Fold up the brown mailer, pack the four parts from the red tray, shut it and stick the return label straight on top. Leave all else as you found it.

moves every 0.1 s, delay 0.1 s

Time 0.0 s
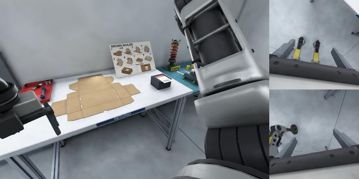C532 R588585369500600500570500571110e537498330 L438572293500600500571500571110e400531234 E454532

hold
R500503500 L500503500
R500510500e500509500 L500510500e500510500
R500518500e500518500 L500518500e500518500
R500521500e500522499 L500521500e500521500
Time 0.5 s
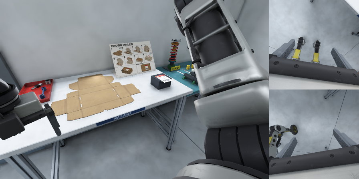C532 R588586369500600500570500571110e537497330 L439573294500600500571500571110e400530234 E454532

R500517500e499519499 L500517500e500518500
R500510500e499512499 L500510500e500512500
hold
L500500500
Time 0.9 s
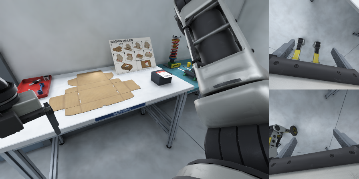C532 R588585369500600500570500571110e537497330 L439572293500600500571500571110e400530234 E454532

hold
hold
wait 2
R501500499
R503500498499499499500
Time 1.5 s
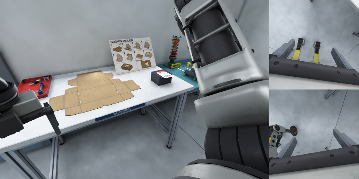C532 R588585369500600500570500571110e537498330 L439572293500600500571500571110e400531234 E454532

R504500497499499498500
R506499496498498497500
R507498495498497497500e494504503
R509498494498497496500e492506504
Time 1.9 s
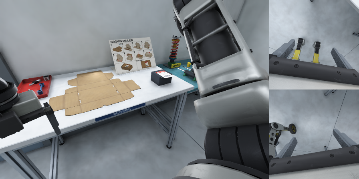C532 R590584367503600498569500573110e536498330 L439572293500600500571500571110e400531234 E454532

R510498493497497495500e492507504
R511497492496496495500e493508504
R512496491496495495500e492509505
R514495490495495494500e491510505
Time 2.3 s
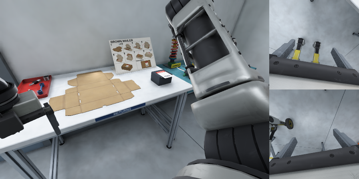C532 R594583364510599493564499576110e533501332 L439572293500600500571500571110e400531234 E454532

R515494489494494493500e490511505
R515493488494493492500e489512505
R515491488493493492500e488514505
R516489488492493492500e488516506
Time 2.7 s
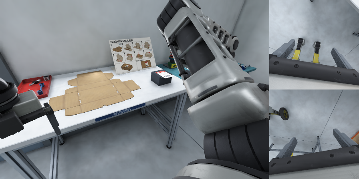C532 R601581359521597487557499582110e529505334 L439572293500600500571500571110e400531234 E454532

R516487488492492491500e488517506
R515485487491492491500e487518505
R514483488490491491500e487521505
R514481489490491490500e487523505
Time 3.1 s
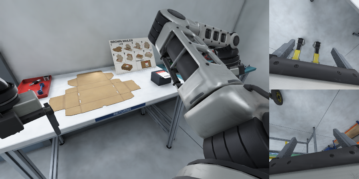C532 R607575354535591478547504588110e524512336 L439572293500600500571500571110e400531234 E454532

R512479489489490490500e486524504
R510477490488490490500e487526504
R508475492487490490500e487528503
R506474493486490490500e488531502
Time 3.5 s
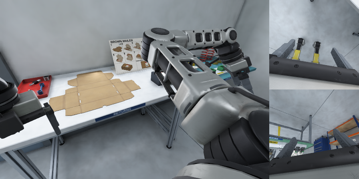C532 R612566350551580469535513593110e518523338 L439572294500600500571500571110e400531234 E454532

R503473494484489490500e489533501
R499472496483489490500e489533499
R496472498483489490500e490535498 Le500501500
R493473500482489490500e491538496
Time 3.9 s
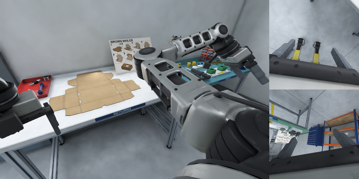C532 R612553348567564462523531592110e513535338 L438572293500600500571500571110e400530234 E454532

R489474503481488490500e492539494
R485476504480488490500e493540492
R481477506478489490500e495541490
R478480508477489490500e498542488
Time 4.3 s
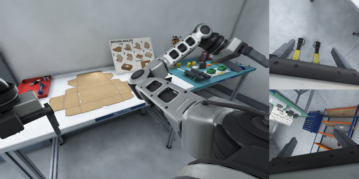C532 R607543349582541460513554583110e510552336 L439572293500600500571500571110e400531234 E454532

R475484510476489490500e501543486
R471488510475490491500e502543483
R468492511474490491500e504542480
R465497511473491491500e507542477
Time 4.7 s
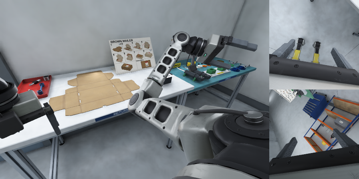C532 R595536353592516464510579560110e509570330 L438572293500600500571500571110e400531234 E454532

R463503511472491490500e509542475
R462508511472491490500e512541473
R462504513482489488500e519536475
R464490518504484485500e526524487
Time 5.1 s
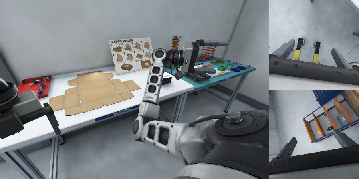C532 R580538358597490476517595527110e512588319 L439572293500600500571500571110e400531234 E454532

R465478523524477485500e530512499
R462474525532471487500e532506505
R455477525532468489500e533504505
R449485525528466490500e533502504
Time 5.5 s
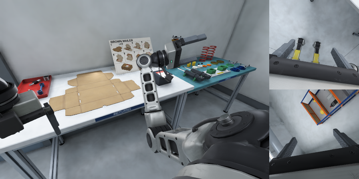C532 R563530368596472505520576561110e524595316 L439572293500600500571500571110e400531234 E454532

R443494524524464491500e534501503
R439504522519462493500e535500502
R436516520514461495500e534498502
R436528517509460496500e534496501
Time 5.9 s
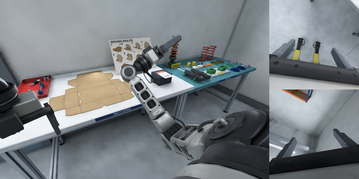C532 R539529378579454541487552584110e538596317 L439572293500600500571500571110e400531234 E454532

R436538512504463494500e533495501
R443522502503479483500e519497501
R457492494506502471500e498501500
R466470490510517466500e484503500
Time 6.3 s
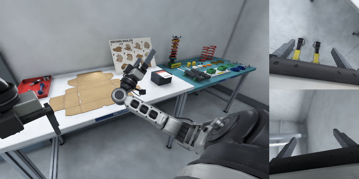C532 R513540381548439563465553577110e550595317 L438572293500600500571500571110e400531234 E454532

R465468488511524465500e480503500
R459474488510527464500e479502500
R454481490509529464500e479501499
R449488492508530464500e479501499
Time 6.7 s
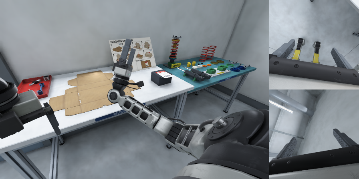C532 R497528377526412539522545587110e542596317 L439572293500600500571500571110e400531234 E454532

R444495495508531464500e480501499
R441502498508532465500e479500499
R441508502509533466500e479499499
R442512506509533466500e479498498
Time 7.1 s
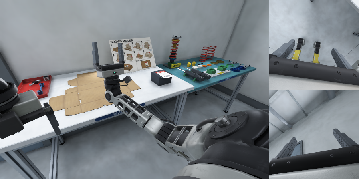C532 R473527375492403524574510566110e533596317 L439572293500600500571500571110e400531234 E454532

R443516510509534467500e479497498
R445520512511533468500e478496498
R445518507516531469500e479493501
R444505487527528472500e483487509
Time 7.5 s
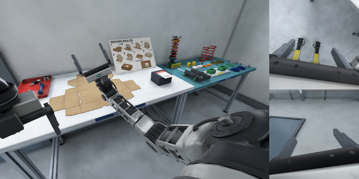C532 R449535379458412523590462522110e523595316 L439572293500600500571500571110e400531234 E454532

R443491459543521475500e488478518
R446488441555515478500
R453498438561511481500
R461514445562508483500
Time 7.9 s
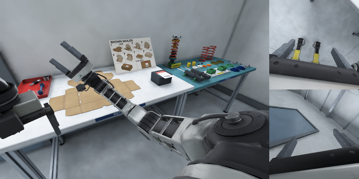C532 R425533362431429486570440461110e517587322 L439573294500600500571500571110e400531234 E454532

R471527456561506485500
R480537469560503486500
R490545484558500486500
R499549499556498485500
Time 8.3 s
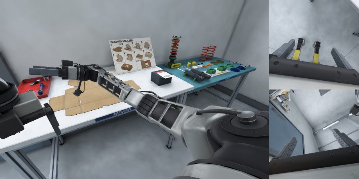C532 R413546346417478448555483418110e516574331 L439573293500600500571500571110e400531234 E454532

R506549508554496485500
R506544508549493488500e502469511
R501536499542489491500e497474506
R496529490535487494500e492479503
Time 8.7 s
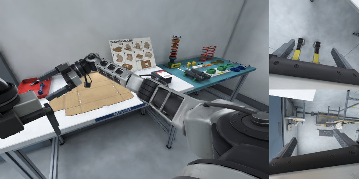C532 R415565347423535447563532429110e516560337 L438573293500600500571500571110e400531234 E454532

R495526487532485495500e491483500
R497525490530484496500e491482500
R500523494528484496500e492483500
R502521498527485496500e493485500
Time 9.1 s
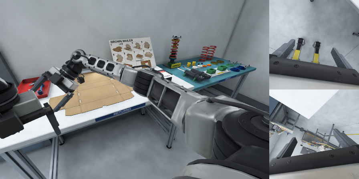C532 R413576343437564455578553466110e513552337 L438572293500600500571500571110e400531234 E454532

R504519501525485495500e492486499
R505518504524485495500e494485499
R506516507523485495500e495485499
R507514508521485495500e495485499
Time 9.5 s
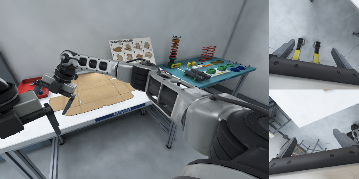C532 R415585344451582470585552504110e510546337 L439573294500600500571500571110e400531234 E454532

R508512510519486494500e495485499
R508510512518487494500e495486498
R508508512517488494500
R508507512516488494500
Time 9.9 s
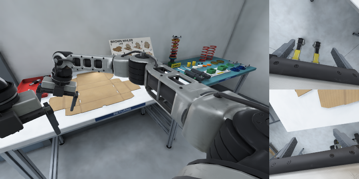C532 R418589349463592486585539535110e508540337 L439572294500600500571500571110e400531234 E454532

R509506513515489494500e497491499
R508504513513490494500e498489498
R508503513512491495500e498490499
R508503512511492495500e499492499
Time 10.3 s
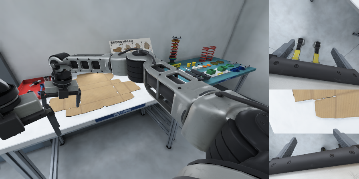C532 R422593354473596500580522555110e507536336 L439573294500600500571500571110e400531234 E454532

R507501512510492495500e499491498
R506501510508493495500
R505500509507495496500
R505500508506496497500
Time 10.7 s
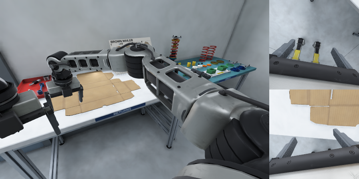C532 R425592359479597511575509566110e506532335 L438572293500600500571500571110e400531234 E454532

R504500506505496497500
R504500505504497497500
R502500503503498498500
R501500502
